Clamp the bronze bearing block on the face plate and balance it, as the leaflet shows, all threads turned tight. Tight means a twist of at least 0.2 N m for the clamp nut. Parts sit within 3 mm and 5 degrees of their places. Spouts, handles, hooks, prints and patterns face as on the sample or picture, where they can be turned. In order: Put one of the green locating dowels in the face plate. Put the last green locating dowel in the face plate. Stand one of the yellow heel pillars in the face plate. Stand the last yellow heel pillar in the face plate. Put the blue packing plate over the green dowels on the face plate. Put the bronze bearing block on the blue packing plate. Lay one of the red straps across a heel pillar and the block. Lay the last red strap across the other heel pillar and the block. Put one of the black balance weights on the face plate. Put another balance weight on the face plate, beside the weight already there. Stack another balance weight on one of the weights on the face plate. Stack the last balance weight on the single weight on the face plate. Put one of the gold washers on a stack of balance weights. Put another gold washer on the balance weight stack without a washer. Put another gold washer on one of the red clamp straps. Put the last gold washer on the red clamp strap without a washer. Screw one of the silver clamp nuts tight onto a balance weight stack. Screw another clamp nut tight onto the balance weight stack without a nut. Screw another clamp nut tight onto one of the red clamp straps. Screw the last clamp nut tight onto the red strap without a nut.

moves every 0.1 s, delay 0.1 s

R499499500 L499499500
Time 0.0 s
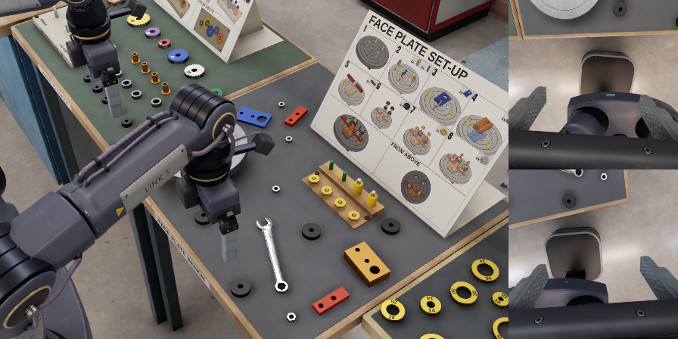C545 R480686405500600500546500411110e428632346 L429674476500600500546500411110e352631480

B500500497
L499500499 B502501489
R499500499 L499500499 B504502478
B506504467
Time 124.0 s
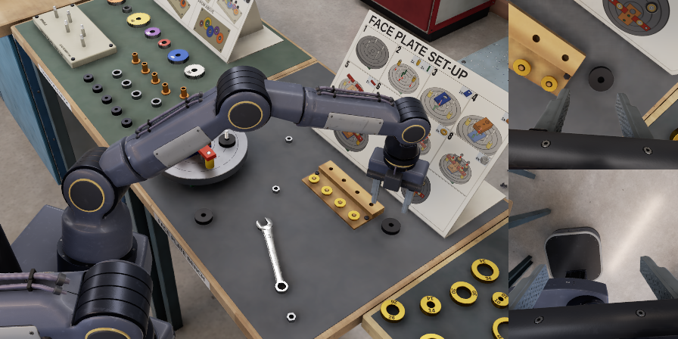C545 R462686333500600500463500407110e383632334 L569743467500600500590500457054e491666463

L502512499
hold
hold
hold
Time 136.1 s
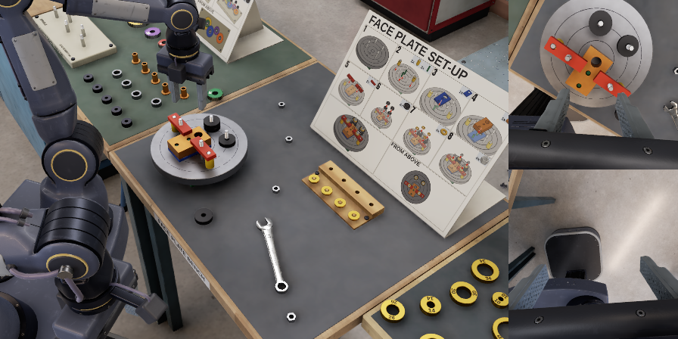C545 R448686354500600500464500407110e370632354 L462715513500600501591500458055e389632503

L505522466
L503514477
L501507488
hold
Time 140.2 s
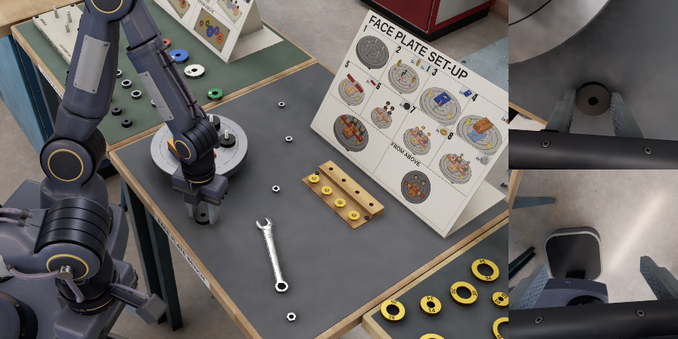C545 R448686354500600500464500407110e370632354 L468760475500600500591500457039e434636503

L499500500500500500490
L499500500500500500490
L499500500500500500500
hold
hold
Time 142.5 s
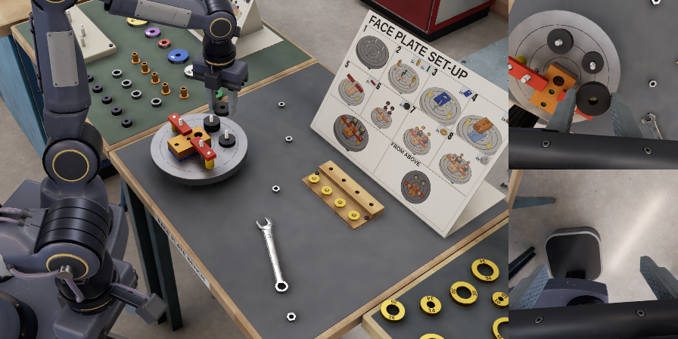C545 R448686354500600500464500407110e370632354 L479719520500600500590500457039e409631504

L500525504
L499525501
L499524500
L499520500
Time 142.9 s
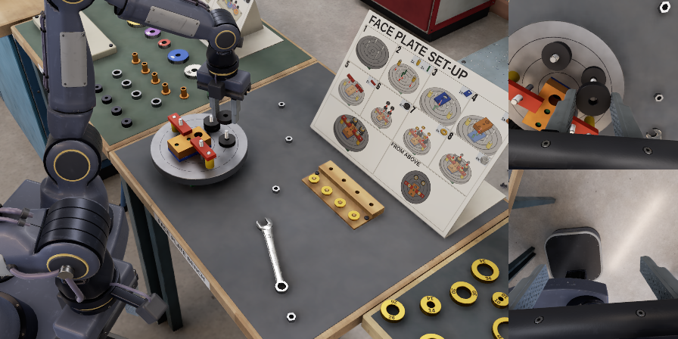C545 R448686354500600500464500407110e370632354 L480729523500600500590500457039e415631505

L499512500
hold
hold
hold
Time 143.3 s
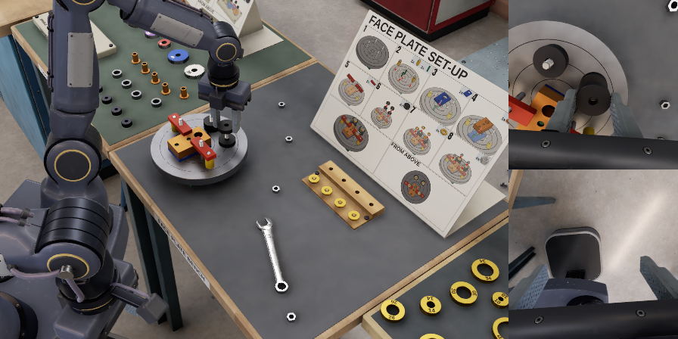C545 R448686354500600500464500407110e370632354 L480735523500600500590500457039e418632506

hold
hold
L499498499
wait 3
L498503500
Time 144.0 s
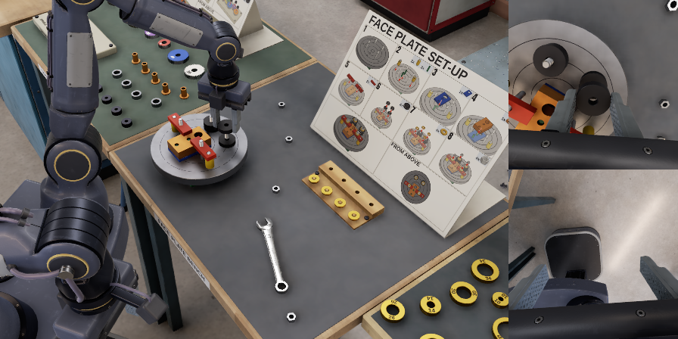C545 R448686354500600500464500407110e370632354 L480735523500600500590500457039e418632506

L498506500
L499508500
L499507500
L499505500
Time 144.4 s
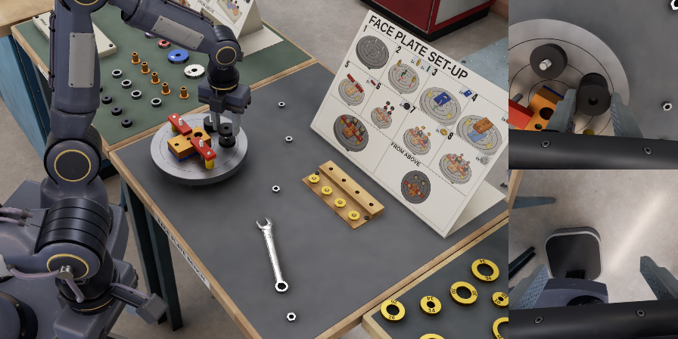C545 R448686354500600500464500407110e370632354 L480738523500600500590500457039e419632506

hold
hold
hold
L498504500
L498510500
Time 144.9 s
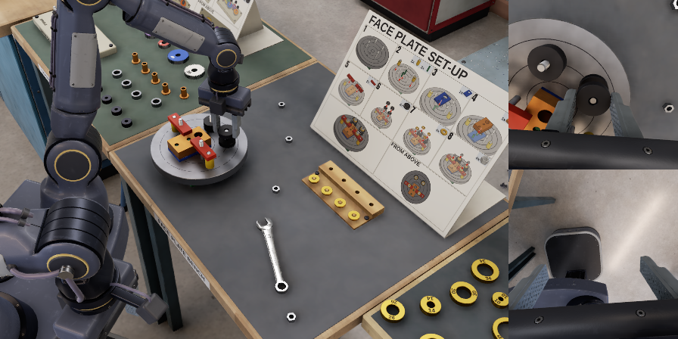C545 R448686354500600500464500407110e370632354 L480739523500600500590500457039e421633506

L499511500
L499508500
L499504500
hold
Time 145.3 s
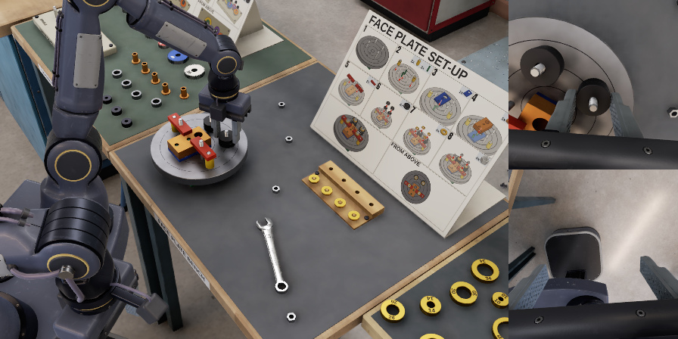C545 R448686354500600500464500407110e370632354 L480743523500600500590500457039e423633506

hold
hold
L499501500500500500510
L499501500500500500508
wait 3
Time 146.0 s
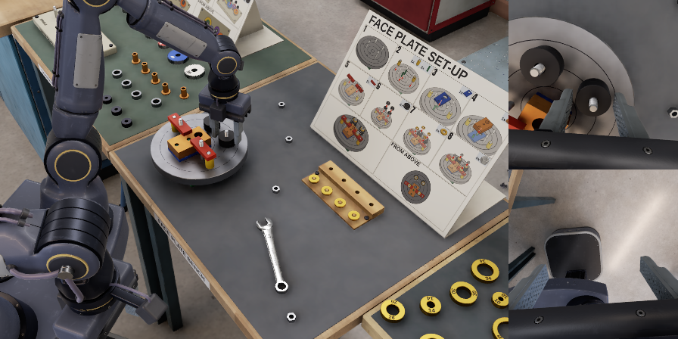C545 R448686354500600500464500407110e370632354 L480743523500600500590500457049e423633506

hold
hold
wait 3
L499489500
L500478500
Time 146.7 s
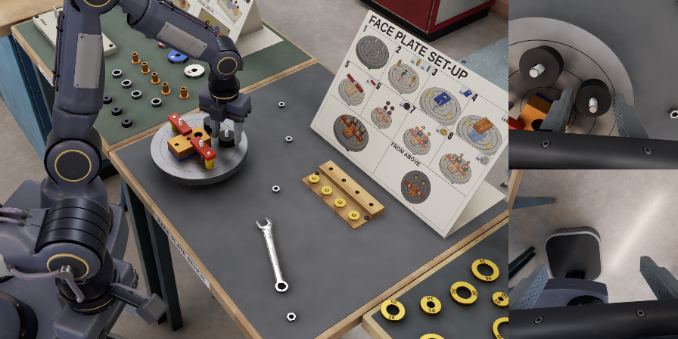C545 R448686354500600500464500407110e370632354 L480743523500600500590500457047e423633506

L505468497
L512466494500499500489
L525478489500497500500
L536494485500496500500
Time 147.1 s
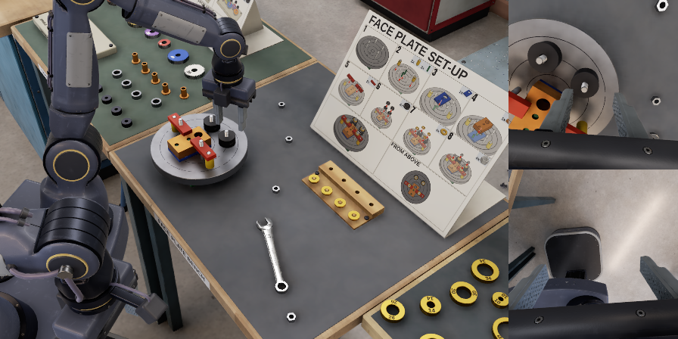C545 R448686354500600500464500407110e370632354 L484730521500600500591500459047e418632506

L545507480500496500500
L548512479500495500500
L548515479500495500500
L549515478500495499500
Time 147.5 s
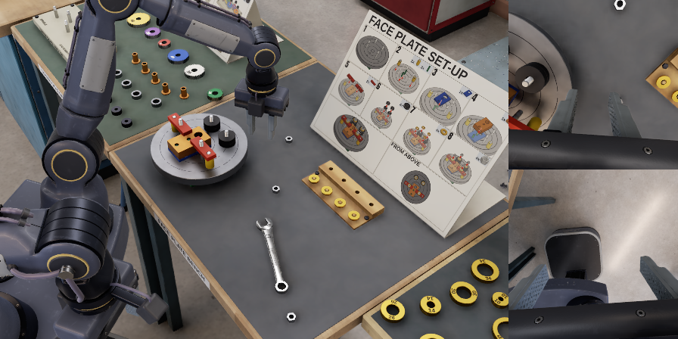C545 R448686354500600500464500407110e370632354 L506734512499600500594501466036e438638505

L550515478500495499500
L547515479500495499500
L540519482500496499500
L530521487500497499500e530523495
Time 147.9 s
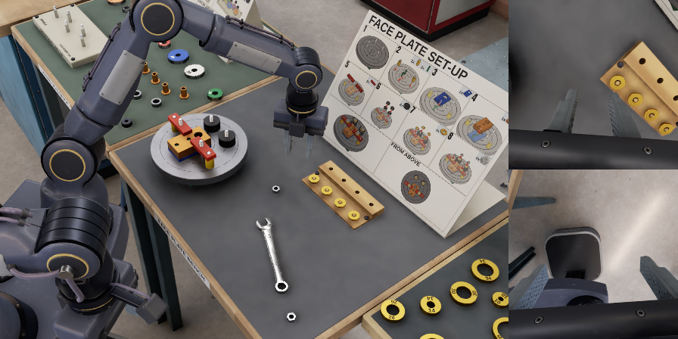C545 R448686354500600500464500407110e370632354 L524740504499600500596501472036e452645502

L518522493e521518499
L507520497
L501512499
hold
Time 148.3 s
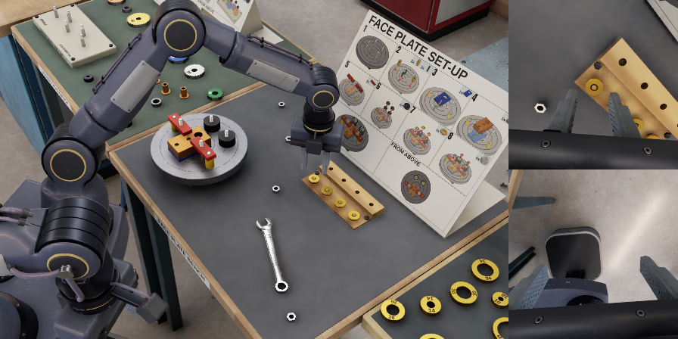C545 R448686355500600500464500407110e370632354 L531750501500600500596500473036e462653500

hold
hold
L499507500
L500514500
L500516501
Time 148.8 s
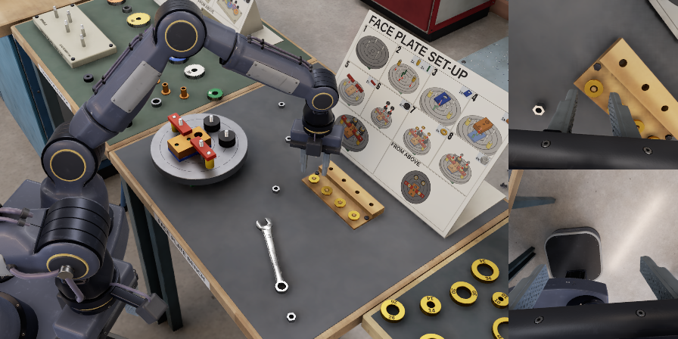C545 R448686354500600500464500407110e370632354 L531752501500600500596500473036e463654500

L499513501
hold
L499501500
hold
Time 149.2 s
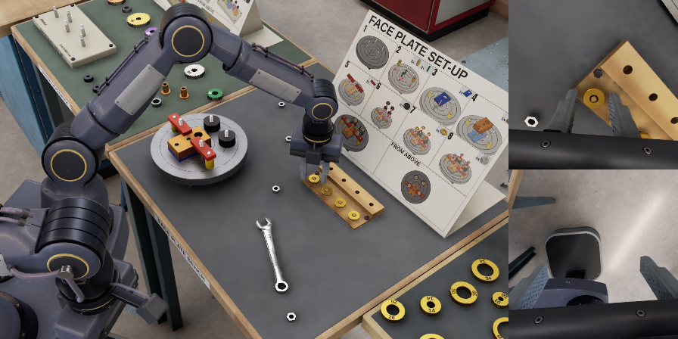C545 R448686354500600500464500407110e370632354 L531757501500600500596500473036e465656500

L499499499500500500464
hold
hold
L499499500
hold
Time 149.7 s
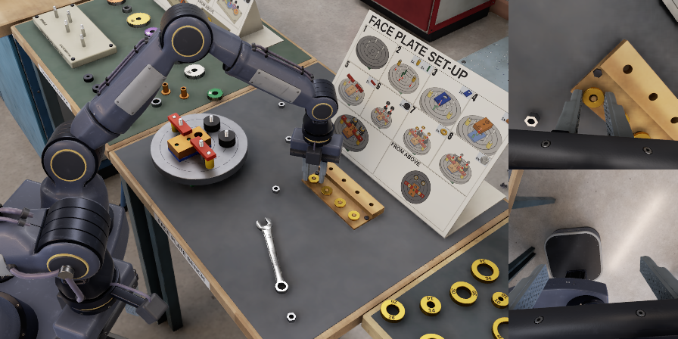C545 R448686354500600500464500407110e370632354 L531756501500600500596500473025e465656500

hold
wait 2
L498488501
L495475503
L484464509
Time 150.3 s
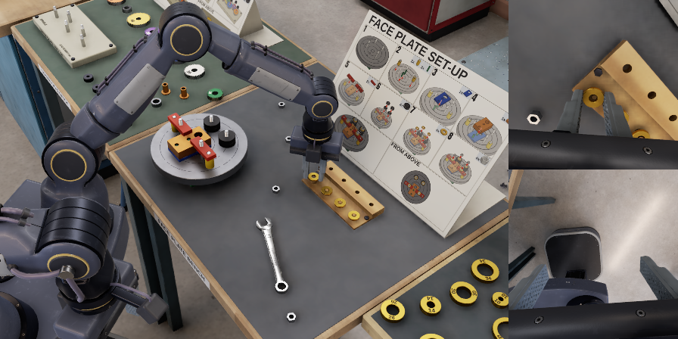C545 R448686354500600500464500407110e370632354 L531752502500600500596500473024e463653500

L471461515
L459466523
L452474527
L449479529
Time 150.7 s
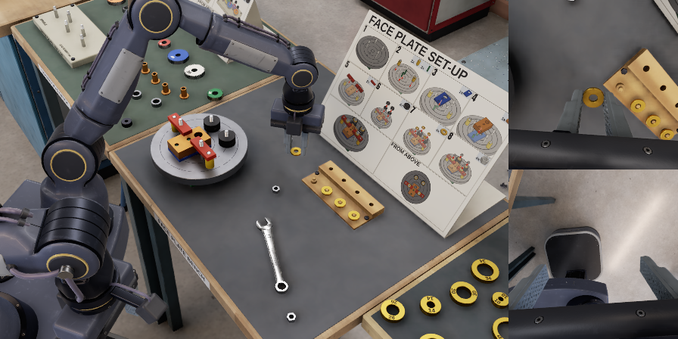C545 R448686354500600500464500407110e370632354 L515738511501600500596499473024e446642504

L449480528
L449480529
L448479529
L448478530
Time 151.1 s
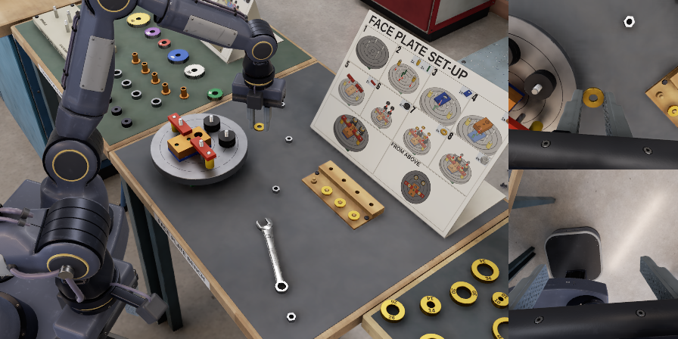C545 R448686354500600500464500407110e370632354 L494730523500600500596500473024e426634506

L450480528
L453487527
L460497523
L473510515
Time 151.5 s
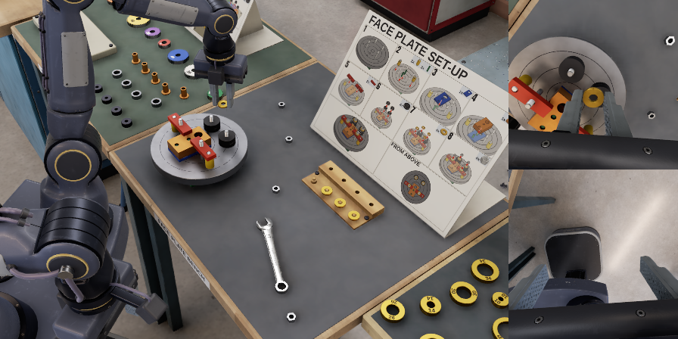C545 R448686354500600500464500407110e370632354 L477724533500600500596500473024e414631505

L484519509
L492523504
L496522502
L499513500
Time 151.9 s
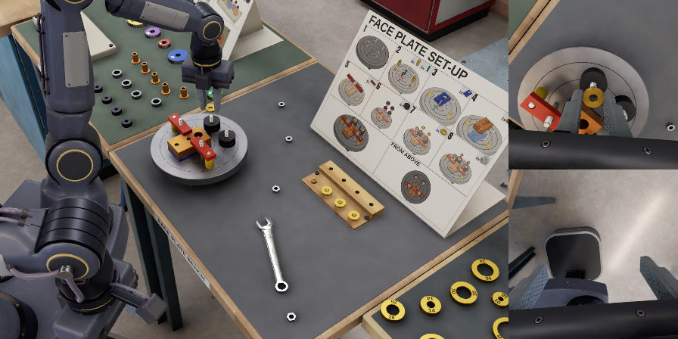C545 R448686354500600500464500407110e370632354 L471734537500600500596500473024e414631505

hold
hold
hold
L499502500
L499505500
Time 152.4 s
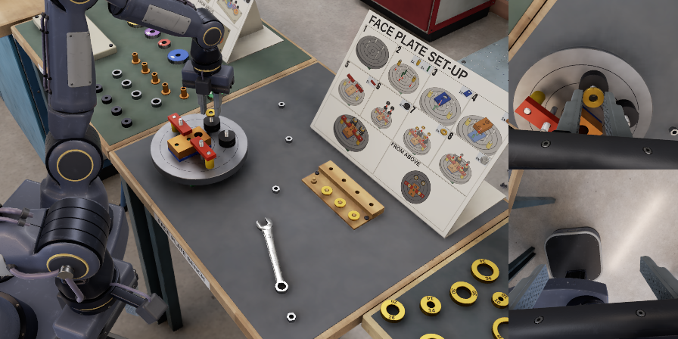C545 R448686354500600500464500407110e370632354 L471735537500600500596500473024e415631505

L499508500
L499508500
L499508500
L499508500
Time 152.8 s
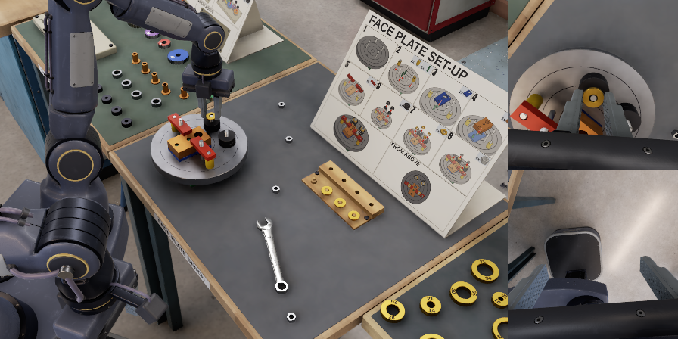C545 R448686354500600500464500407110e370632354 L471738537500600500596500473024e417632506

L499506500
hold
L499500500
hold
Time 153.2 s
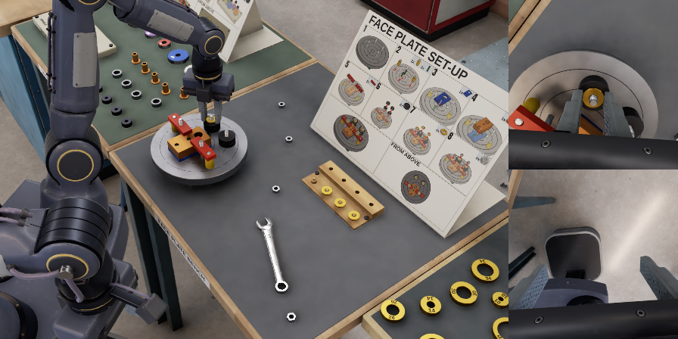C545 R448686354500600500464500407110e370632354 L471740537500600500596500473024e418632506

L499500500500500500510
L499500500500500500509
hold
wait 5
L499489500
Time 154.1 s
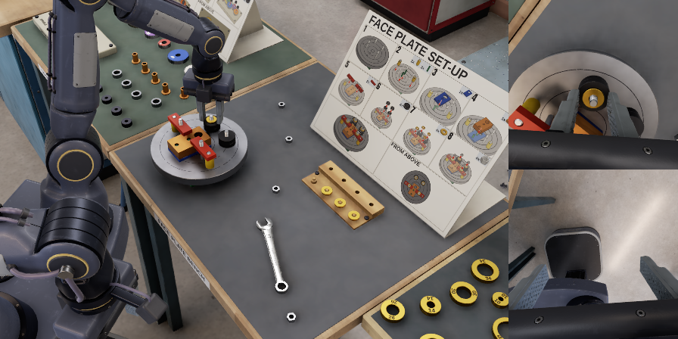C545 R448686354500600500464500407110e370632354 L471740537500600500596500473033e418632506

L500477499
L505467495
L512465490500500500504
L523475482
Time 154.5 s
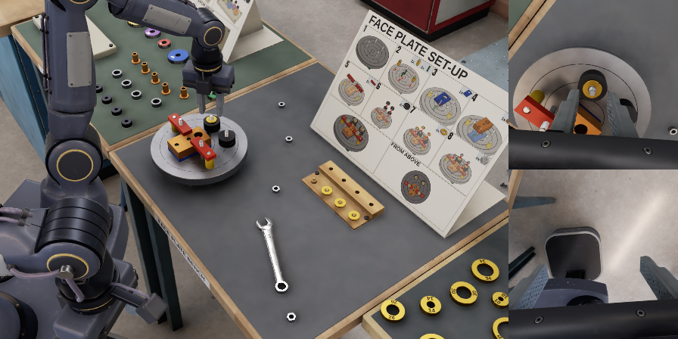C545 R448686354500600500464500407110e370632354 L472731535500600500596500473033e413631505

L534490474
L542502469
L543508468
L545510466
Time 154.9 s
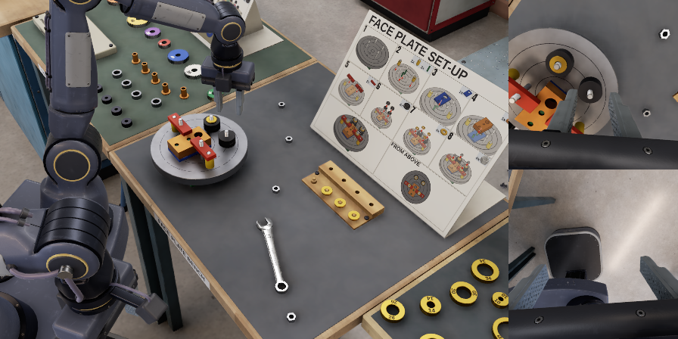C545 R448686354500600500464500407110e370632354 L487727525499600500596501474037e422633506

L545510466
L545510466
L544510466
L544509466e539517494
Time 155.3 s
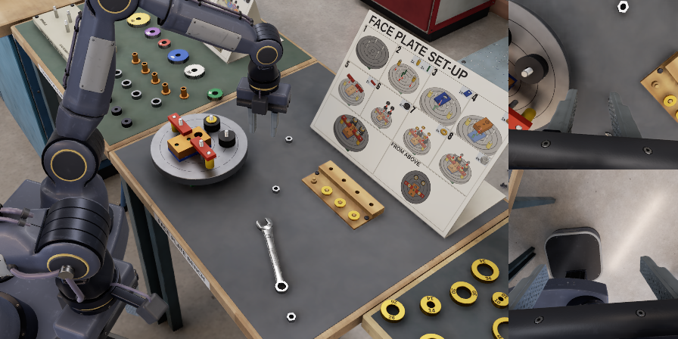C545 R448686354500600500464500407110e370632354 L507732510499600500596501474037e439638504

L545509466
L545510467500499499500
L545510466
L544510467
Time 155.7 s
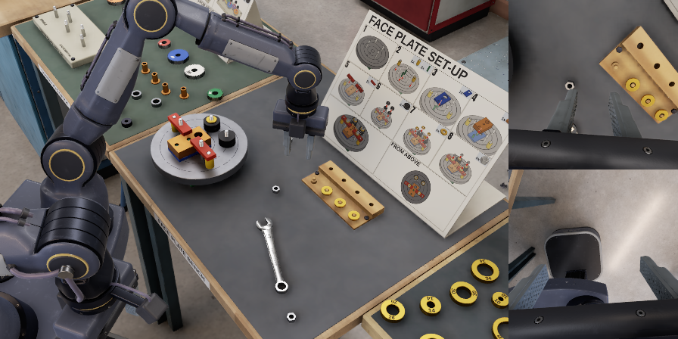C545 R448686354500600500464500407110e370632354 L526736496499600500597501474037e456647499

L542512468
L533517475
L522521483
L511522492
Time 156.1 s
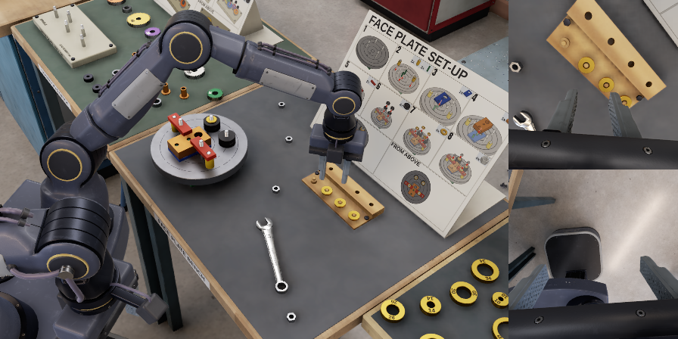C545 R448686354500600500464500407110e370632354 L542743484499600500597501474037e470658491

L504520496
L500513499
hold
hold
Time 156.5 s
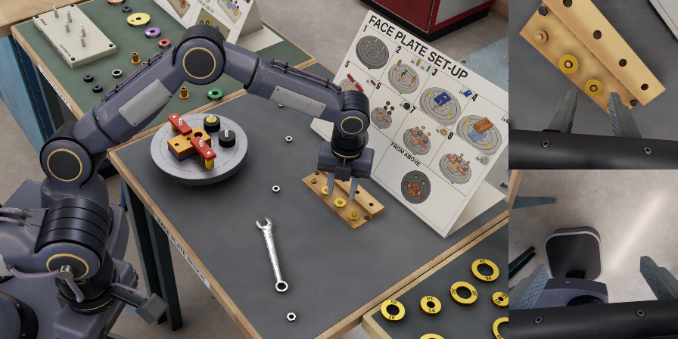C545 R448686354500600500464500407110e369632354 L544750482500600500597500474037e472661490

hold
L500507500
L500514500
L499517501
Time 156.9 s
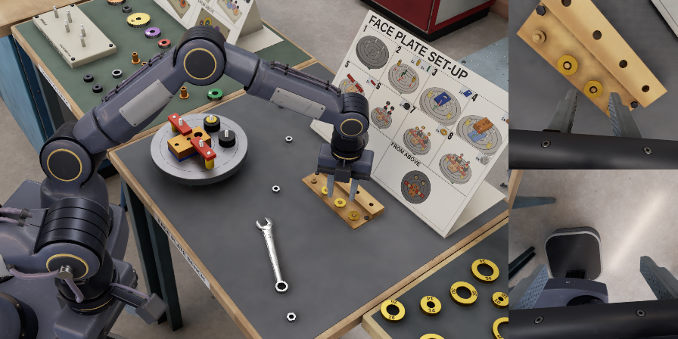C545 R448686354500600500464500407110e370632354 L544752482500600500597500474037e472662491

L499512501
L499506500
hold
hold
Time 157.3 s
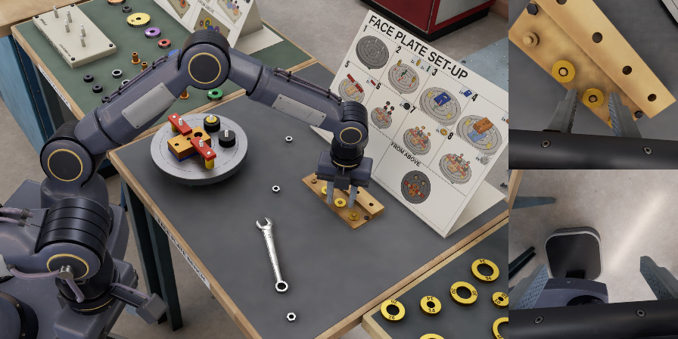C545 R448686354500600500464500407110e370632354 L544756482500600500597500474037e474664490

L499499500500500500463
hold
hold
hold
hold
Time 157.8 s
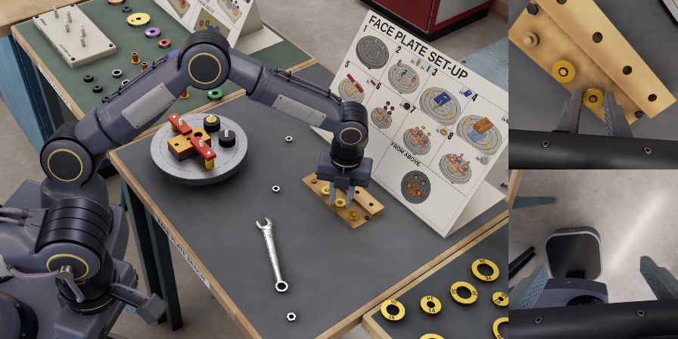C545 R448686354500600500464500407110e370632354 L544756482500600500597500474024e474664490

hold
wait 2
L498488500
L495477502
L485467509
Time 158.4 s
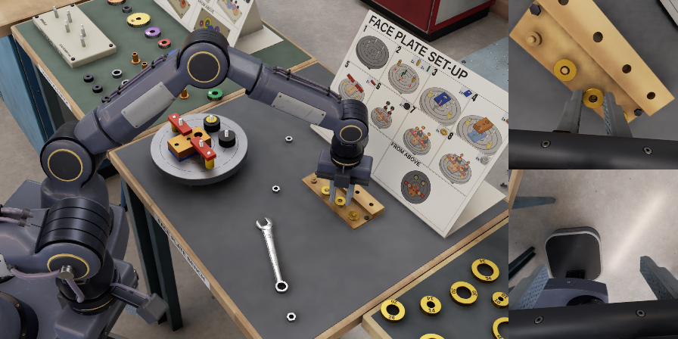C545 R448686354500600500464500407110e370632354 L544752482500600500597500474024e472661491

L473465517
L462470524
L454479529e461469522
L451484530
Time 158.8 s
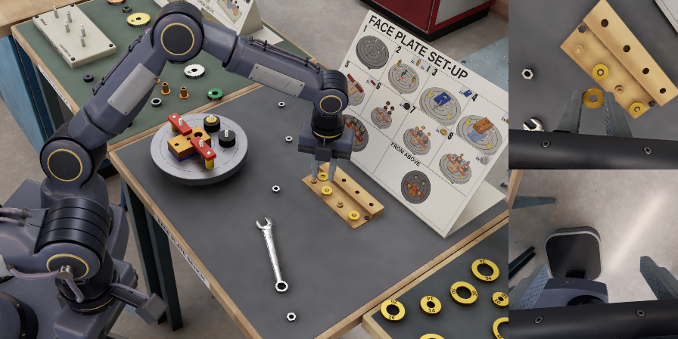C545 R448686354500600500464500407110e370632354 L532741490500600500597500474024e462651495

L450485531
L450485531
L451485531
L450484532
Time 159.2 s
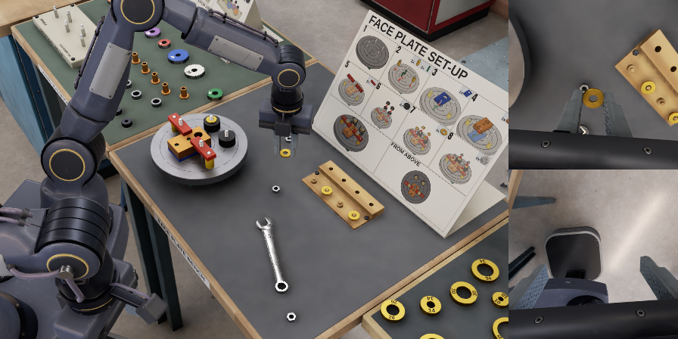C545 R448686354500600500464500407110e370632354 L511735503500600500597500474024e444640503

L451485531
L450485531
L452487529
L461496524
